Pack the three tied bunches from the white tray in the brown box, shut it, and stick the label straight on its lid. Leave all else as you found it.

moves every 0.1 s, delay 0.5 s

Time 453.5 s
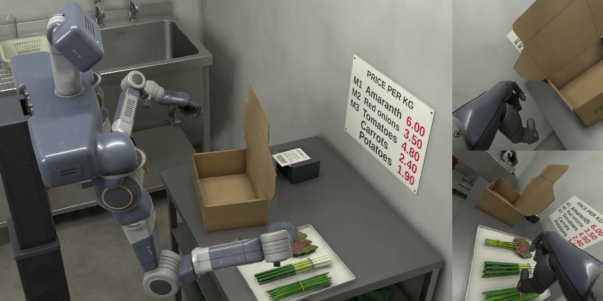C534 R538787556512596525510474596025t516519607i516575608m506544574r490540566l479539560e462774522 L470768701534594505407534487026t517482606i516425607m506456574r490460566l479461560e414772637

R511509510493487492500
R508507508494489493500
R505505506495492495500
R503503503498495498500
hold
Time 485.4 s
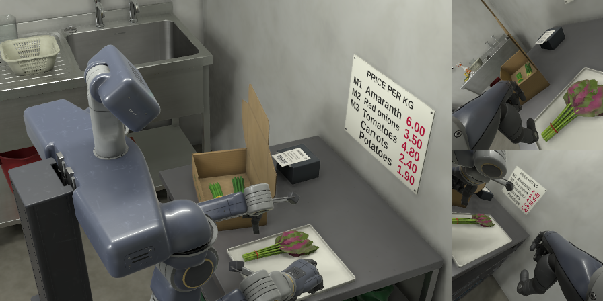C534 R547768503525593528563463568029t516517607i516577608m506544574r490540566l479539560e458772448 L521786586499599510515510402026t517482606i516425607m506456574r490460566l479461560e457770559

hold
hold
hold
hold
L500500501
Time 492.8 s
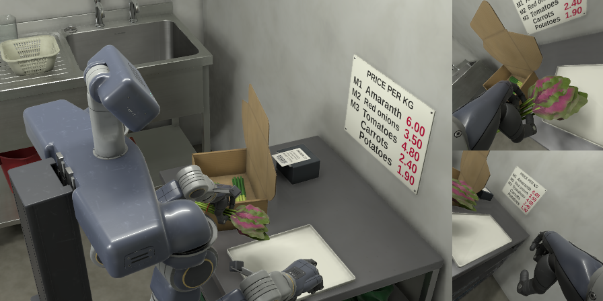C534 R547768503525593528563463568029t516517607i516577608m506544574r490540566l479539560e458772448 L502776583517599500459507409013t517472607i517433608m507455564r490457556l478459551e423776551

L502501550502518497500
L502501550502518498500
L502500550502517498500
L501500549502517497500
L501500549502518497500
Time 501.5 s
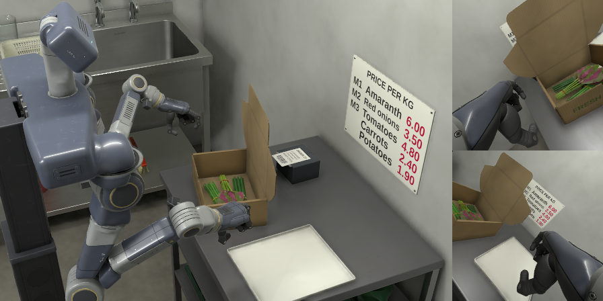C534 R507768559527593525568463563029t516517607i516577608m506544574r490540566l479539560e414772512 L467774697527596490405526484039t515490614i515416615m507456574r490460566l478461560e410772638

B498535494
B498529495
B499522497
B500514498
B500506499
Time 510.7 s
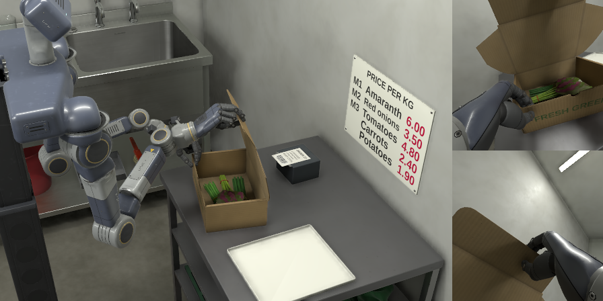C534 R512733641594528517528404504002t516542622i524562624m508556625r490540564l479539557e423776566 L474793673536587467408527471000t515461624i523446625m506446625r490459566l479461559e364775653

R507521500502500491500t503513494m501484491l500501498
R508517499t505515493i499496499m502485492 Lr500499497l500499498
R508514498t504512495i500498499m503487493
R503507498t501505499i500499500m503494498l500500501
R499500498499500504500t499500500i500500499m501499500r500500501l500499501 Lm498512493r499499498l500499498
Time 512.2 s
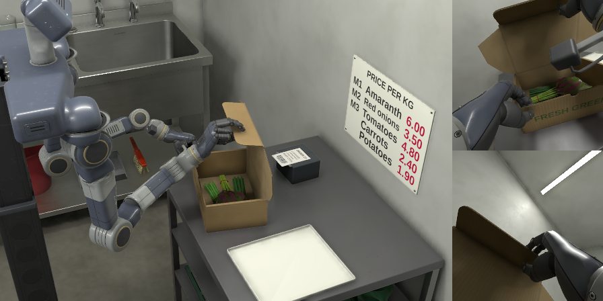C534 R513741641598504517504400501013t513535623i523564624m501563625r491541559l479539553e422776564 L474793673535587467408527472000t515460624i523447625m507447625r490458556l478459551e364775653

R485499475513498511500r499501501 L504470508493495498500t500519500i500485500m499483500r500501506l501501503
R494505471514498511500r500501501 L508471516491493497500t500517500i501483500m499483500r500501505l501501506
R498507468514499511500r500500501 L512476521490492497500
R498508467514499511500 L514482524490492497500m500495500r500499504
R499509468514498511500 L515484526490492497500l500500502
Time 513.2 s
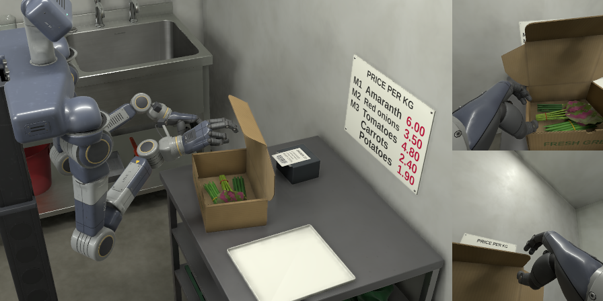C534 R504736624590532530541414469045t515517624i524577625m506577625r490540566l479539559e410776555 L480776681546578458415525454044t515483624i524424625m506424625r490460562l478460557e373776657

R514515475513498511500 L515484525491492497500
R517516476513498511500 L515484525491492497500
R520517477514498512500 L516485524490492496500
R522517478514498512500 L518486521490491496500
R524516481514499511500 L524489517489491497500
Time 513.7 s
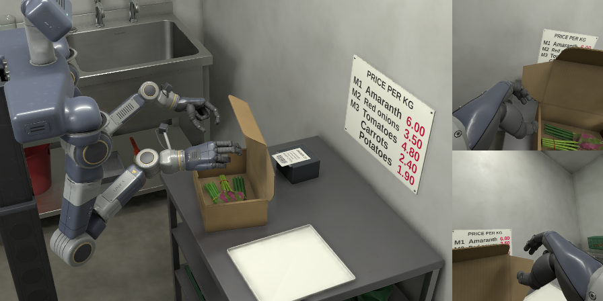C534 R506742609581540542558433453045t515517624i524577625m506577625r490540566l479539559e399773549 L488768694556567451423520439045t515483624i524424625m506423625r490460566l479460559e385776663

R525514485514499511500 L530493511489491496500
R529510493514498512500 L530497506490492496500
R531505501513498511500 L526499501492493497500
R528502505511498509500 L515499500
R522500506508499507500 L504499499499498500500
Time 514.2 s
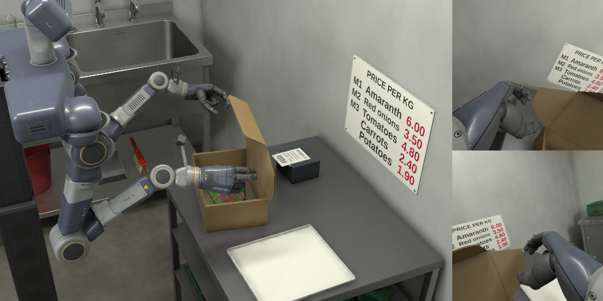C534 R516752596569544558572465441045t515517624i524577625m506577625r490540566l479539559e397774552 L499758709569552450436510424045t515483624i524424625m506423625r490460566l479460559e396773670

R511499504505499504500 L498499499
hold
hold
hold
hold
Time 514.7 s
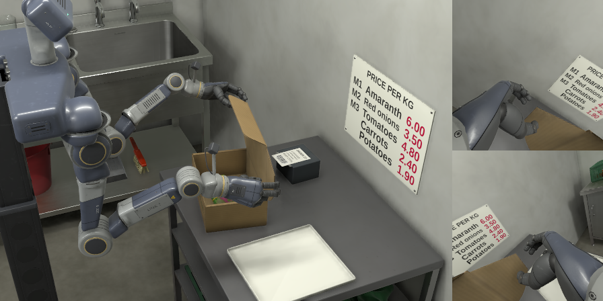C534 R532757593558541570579495438045t515517624i524577625m506577625r490540566l479539559e414776562 L514756713577541451447500415045t515483624i524424625m506423625r490460566l479460559e404770672

hold
R499499500
L499499500
hold
R499499500
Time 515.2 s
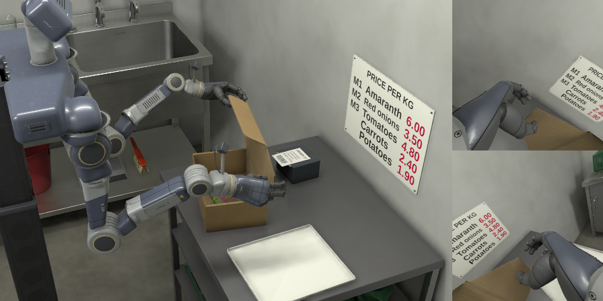C534 R535756594556540573579501439045t515517624i524577625m506577625r490540566l479539559e418776564 L514756712578541452447499415045t515483624i524424625m506423625r490460566l479460559e404770671

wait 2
R499499504498499499500t500502500m500499500 L498499494502499500500t500498500m500501500
R499499508497498499500t501509499i500496500m500496499r500500498l500500499 L497499489503498499500t500491499i499503500m500504499r500500499l500500499
R499499512t500504500m500495500r500501500l500500501 L500500485502499499500t500495500i500504500m500505500r500500501l500501500
R499500515t500503500r500500501l500500501 L503499484t500496500i500504500
R499500514t499502501i500496501m500496501r500500501l500500501 L504499486t500498501i500504501m500504501r500500501
R499499510m500496500 L503499490t500497500i500504500m500504500
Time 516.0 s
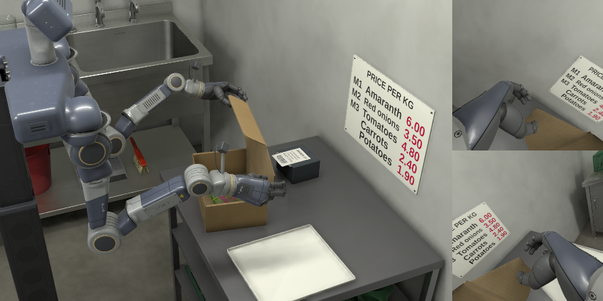C534 R535756595556540573579500439045t515517624i524577625m506577625r490540566l479539559e418776564 L514756713578541452448500415045t515483624i524424625m506423625r490460566l479460559e404770671

R498499506t500503500i500496500m500495500 L501499493t500497500i500504500m500505500
R498500503t500504500i500494500m500495500 Lt500496500i500506500m500505500
R498500500t500504500i500494500m500495500 L497500499t500496500m500505500
R498500498t500504500i500495500m500495500 L496500501t500496500i500505500m500505500
R496499496t500504500i500494500m500495500 L493500501t500496500i500501500m500505500
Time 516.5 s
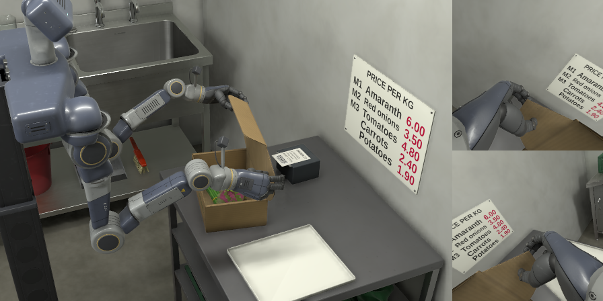C534 R535756602555542572580498440034t515523624i524572625m506571625r490540566l478539560e419776565 L515756705579541454449502414033t515477624i524429626m506429625r490460566l479461559e402771668

R493499496t500504500i500494500m500495500 L490499500t500496500i500499500m500505500
R489499496t500504500i500494500m500495500 L488499498t500496500m500500499
R487499497t500504500i500494500m500495500 L487500497t500496500m500499499
R487500498t500504500i500494500m500495500 L488499497t500496500
R489500499500500499500t500505500i500494500m500500499 L489499497t500496500
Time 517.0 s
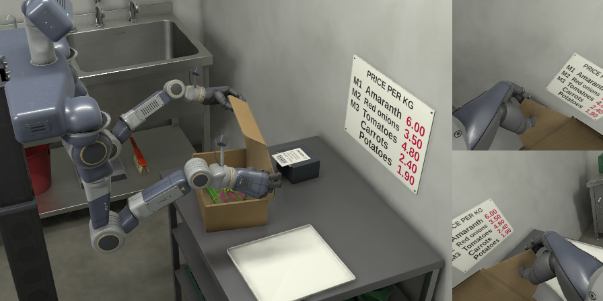C534 R535756603555542573580498440021t515528624i524565626m506564625r490540566l478539560e419776565 L515756704579541454449502414020t515471624i524436625m506437625r490460566l479461559e401772667

R490500500500502500500t500502499m500498498 L491499497500498500500t499496500
R490500502500505500500t501512496i499495497m500493496r500500498l501500498 L492500495500495500500t499496500m500501500
R489500504500509500500t503521492i497490495m500488495r500500497l501500497 L491500492500491500500t500496500
R487500506501513500500t504526489i497489494m499486494 L490500489499487500500t500496500
R486499507501516500500t504523490i498492496m499486493r500500497l501500497 L490500488499484500500t500496500
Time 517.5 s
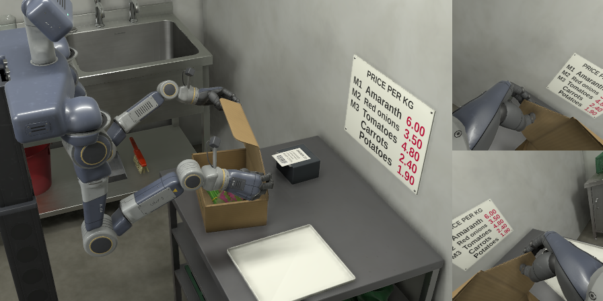C534 R529757601555542572580498440009t515533625i524556626m506558626r490540566l478539560e414776562 L509756703579541454449502414015t516465624i524434626m506436625r490460566l479461559e397773666

R487499508501516500500m499485493r500500497 L491500487500484500500t500498499i500502499m500504498
R488498509501516500500l501500497 L492500486500484500500t501490495i499507498m499509496r500500498l500499499
R488498511500516500500t506520492r500500497 L492500485499485500500t503481491i498512497m499514495r500500497l501500497
R488498513500513499500i498491497l500500498 L493499484499487499500t503478489i498512496m499515493
R488499513500510499500 L494500484500490499500t503483492m499515494r500500497l501500497
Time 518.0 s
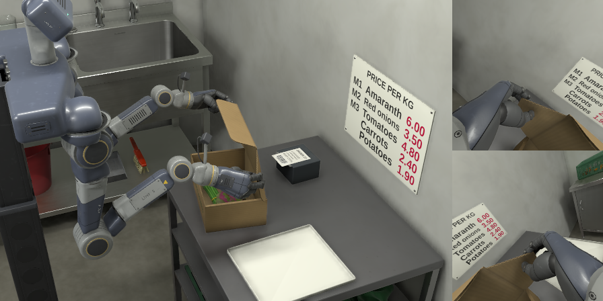C534 R524757603566542563569499428000t513539623i523550624m506557625r490540563l479539557e411776559 L505757700585541468464501407011t515460624i524434626m507434626r490460566l479461559e390775662

R489499514500506500500t505519492i498490496m496487493r500501498l500501498 L495500483500495500500i499507497r500500497
R490499515 L496499483m499513495l500500498
R492500514500498501500 L498500484500502500500t502484492m500511496r500500497l500500498
R493500514500495501500m499490495r499501499l500501499 L500500484500504500500i499508498l500500498
R495500513500496500500 L501500485500504500500
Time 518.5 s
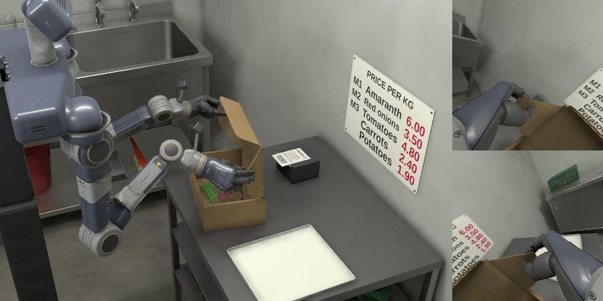C534 R518757607581541543547499412000t515540623i523552624m509555625r490540559l479539554e415776561 L501757694591541492491501400000t515452621i523440624m506437625r490460564l479461557e385776658

R497500511500497500500t504521490m500493496r500501499 L502500488500503500500t501483491m499508497r500499497l500499498
R498500508 L502500491
R498500507i497489495m500495497r500501499l500501499 L501500493
L501501495
Lt499482491i499510497m500507498r499499499l500499499
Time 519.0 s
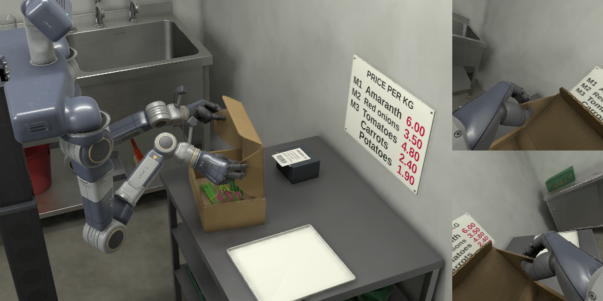C534 R514757614581541543547499412000t516539623i524552625m505552623r490541557l479541552e418776564 L499757686591541492490502400000t516453622i523440624m506441624r490460560l479461553e382776657

Rt502522490m500495498r500501499
hold
R499501502t501520491i498490496m501496499 L500501497t498483492i500509497m500506498r500498499l500499500
R495504501t501518492i498491496m501497499 L496504497t498485493i500508497m500504498
R491508500t500517493m500498499 L492508496t497487494i500507498m500503499
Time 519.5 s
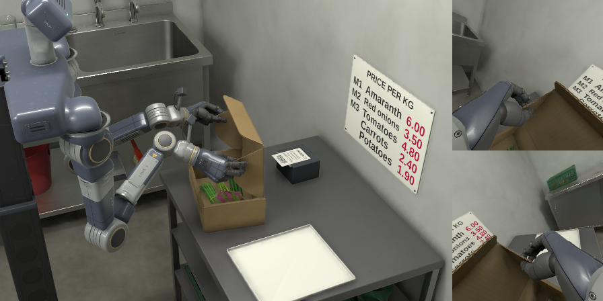C534 R513757617581540543548499412000t517539623i523553625m505551623r490542556l478542551e419776565 L500757683591540491489502401000t517454622i522439624m505441624r491459557l479460552e382776657

R486511499500498500500t500515494i498492497 L487511494i499506498
R483515498500499499500m500498499 L484515494500501499500t497488494m500502499
R482519498t500514494i498493497 L482519494i499506498
R481522498500499500500i498492497m500499500 L482522494500501500500t497489495
R482525498500499500500t499513495 L483524494500501500500t497490495m500503499
R484526498499499499500t499512495i498491497 L484526494500501499500
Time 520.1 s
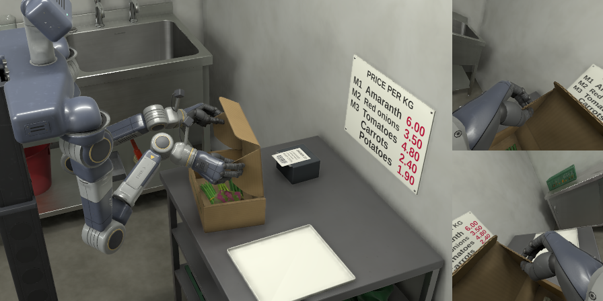C534 R511758616581540544548499412000t516539623i524553624m506552623r490543556l478542551e418776563 L497758683591540491489502401000t516454623i523439624m506441624r490457556l478458551e380776658

R486527498 L487527495
R489526499500499500500 L489526495500501500500
R493524500 L492524496t498491496m500503499
R495521500 L495521497500501500500
R497516500 L497516498
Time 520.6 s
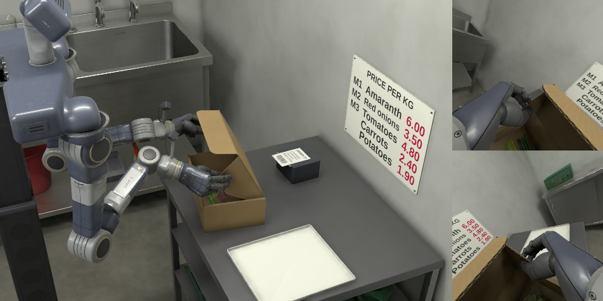C534 R501768614582537544548498412000t516539623i524554625m506553624r490543556l478542551e410776553 L487768680592538491489502401000t515454622i523438624m506440624r490457556l478458551e365776660

R498511501499499500500 L499511498t499493497i500505499m500502499
L500507498t500498499i500502500m500501500
Lt500501500i500499500m500499500
Lt500502500i500498500m500498500
Lt500503500i500497500m500496500
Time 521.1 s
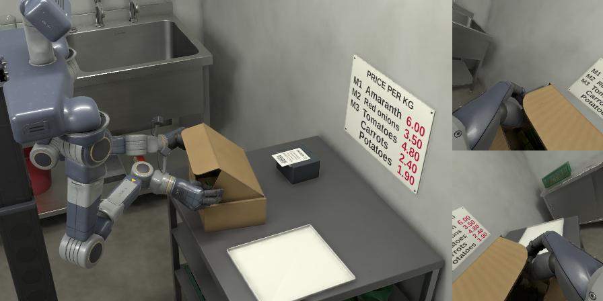C534 R496780613582536544548498412000t515539623i524554625m506553624r490543556l478542551e406774547 L482779679593536491489503401000t514454622i523438624m506440624r490457556l478458551e355773661

L501501500500500500500t500503500i500497500
L500500500m500497500
hold
Li499500500
R500502501
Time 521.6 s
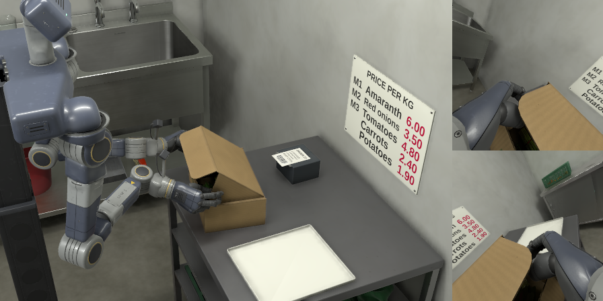C534 R495781613582535544548497412000t515539623i524554625m506553624r490543556l478542551e406774546 L482781679593536490488503401004t514456622i524436625m506438625r490457556l478458551e354773661

Li499501499
L497499500i500502499
L492499499
L482497498502503502500
L473494497505506504500i500502500m500501500
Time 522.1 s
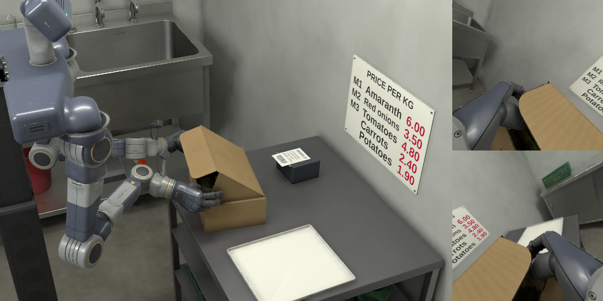C534 R495781613582535544548497412000t515539623i524554625m506553624r490543556l478542551e406774546 L482781679593536490489503401011t514459622i523432625m506434625r490457556l478458551e355773661

L468493497507509505500m500502500
L468492499508510506500m500503500
L472487499507508506500t500505501r500501502l500501501e470482513
L475480497505507504500t501510501i500498501m500499500r500502504l501502503
Rt500512496i497490496m500499500 L474471495506508505500t501511501i500499501r500504505l501502506
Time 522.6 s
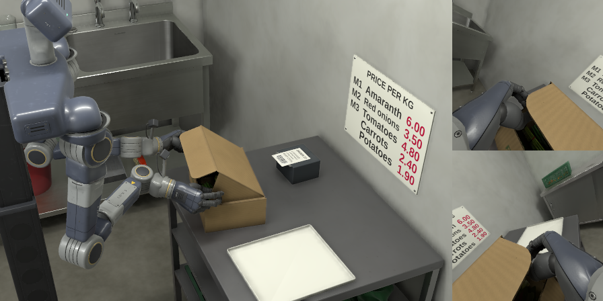C534 R495781613582535544548497413000t515539623i524554625m506553624r490543556l478542551e406774546 L477780678591539488485505401010t514459622i523433624m506434625r490457556l478458551e350772662

L475465492508509506500t501511501i500498501m500496500r500502506l500500504
L491466488509511507500t500509501i500497500m500495500r500500504l500501503e500494528
L509471485510512508500t500507501m500495501r500499503l500500502e527514526
L520477481510513508500t500507500i500495500m500494500r500500502e544527513
L523482479510513509500m500496500r500500502l500500502e553532496
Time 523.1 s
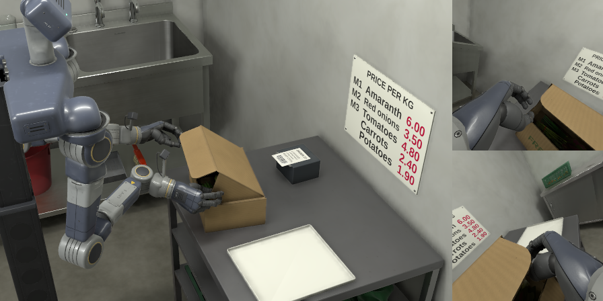C534 R495781613582535544548497413000t515539623i524554625m506553624r490543556l478542551e406774546 L460773676584550480469514406015t514465623i523433625m506436625r490458559l478460553e333762667

L524487478511512509500t500505500i500495500m500495500r500500502e556530481
L524491478511512508500t500504500e556526469
L524494478510513508500l501500501e554520461
L523497478510513509500i500498500m500498500
L523497478511513509500
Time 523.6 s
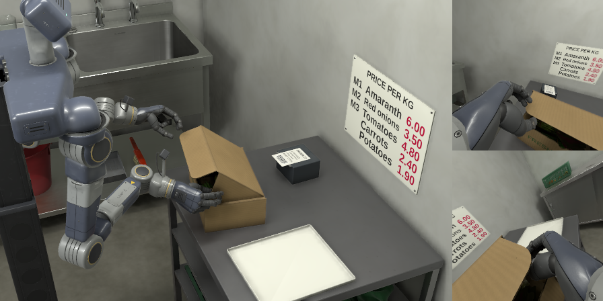C534 R495781613582535544548497413000t515539623i523554625m506553625r490543556l478542551e406774546 L461757668571565473446524419034t515477624i523429625m506429625r490460564l478460558e339763678

L523497478511513508500t501501500
L523497478510512508500
L522499479509511507500
L518504481507509505500
L513509483505506503500
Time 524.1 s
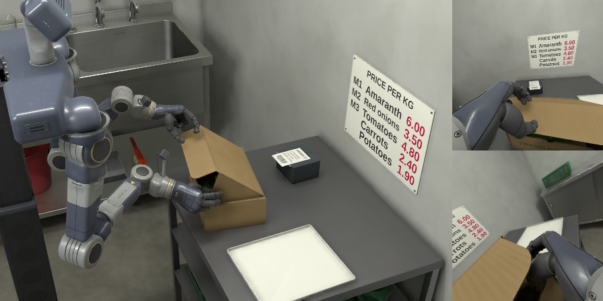C534 R495781613582535544548497413000t515539623i523554625m506553625r490543556l478542551e406774546 L473754656551581472425527440043t514482624i523424625m506424625r490459566l479460559e369776661

L508513485502503501500
L504515488
L501509493500500500500
L500503498
hold
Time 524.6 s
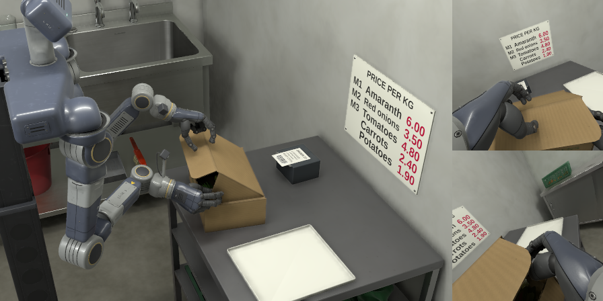C534 R495781613582535545548497413000t515539623i523554625m506553625r490543556l478542551e406774546 L485756644535591477411524461044t515482624i523424625m506424625r490459566l479460559e390773643

hold
Rt500508497i499492497 Lt500501501
Rt500503499i500497499m500499500
Rt500499500i500501500m500501500
Rt500498500i500502500m500503500
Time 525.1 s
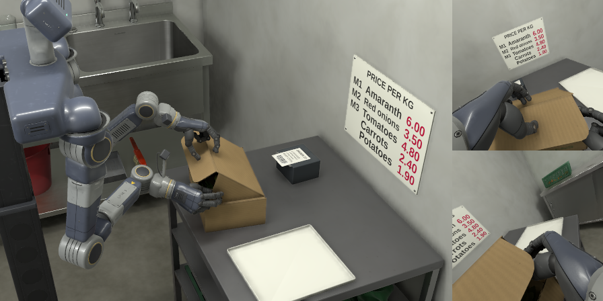C534 R495782613582536545549497413000t515539623i523554625m506553625r490543556l478542551e406774546 L487760640533592478410524463044t515483624i523424625m506424625r490459566l479460559e389774643

Rt500497500i500504500m500504500
Rt500496500i500504500m500505500
Rt500494500i499509500m500508500r500499504l500498504
Rt500495501l500499503
Ri500505500r500498507l501498506
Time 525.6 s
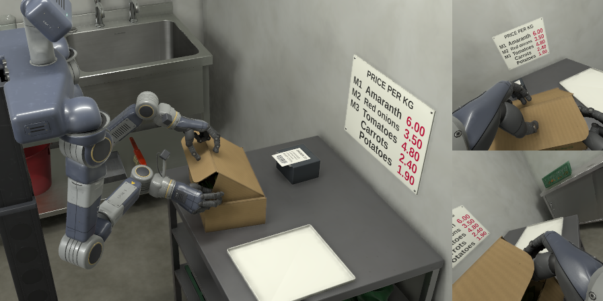C534 R495782613582536545549497413002t515537624i524555625m506554625r490543556l478542551e406774546 L487760640533592478410524463045t515483625i523424625m506424625r490459566l479460559e389774643

Rr500499504l500499503
Rt501499500m500501500l500500503 Lt499500499
Ri500499500r500500502l500500502
hold
R496499499r500500502 Lt499499500
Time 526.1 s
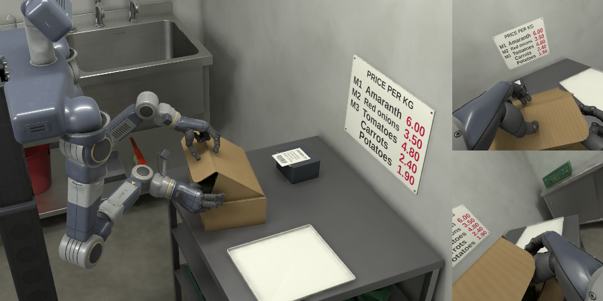C534 R496782613582536545549497413018t514531624i523564625m506563625r490542559l478541554e406774547 L487760640533592478410524463045t515483625i523424625m506424625r490459566l479460559e389774643

R492498497r500500502l501500501
R482497495
R474496492l500500501e497495483
R476495486500499501500
R483495480500498502500
R495497472499494506500
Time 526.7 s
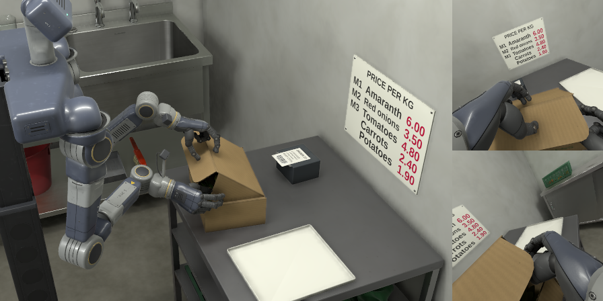C534 R495782613582536545549497413020t515530624i524564625m506564625r490541564l478540558e406774546 L487760640533592478410524463045t515484624i523424625m506424625r490459566l479460559e389774643

R507499469498489510500
R518499477497487512500 Lt499499500
R525499489497486512500
R530499499497486512500
R532499505497487512500e516516523 Lt500499500
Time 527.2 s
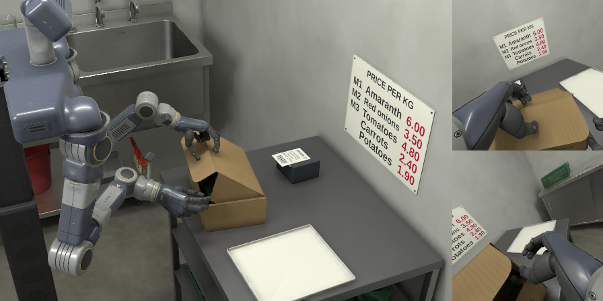C534 R484780605579539547552499414020t515530624i524564625m506564625r490541565l478540559e402771536 L487760640533592478410524463045t515483624i523424625m506424625r490459566l479460559e389774643

R533499507497487512500
R533500507497487512500
R533500507497486512500 Lt500499500
R533501507497486512500
R533501508497486512500
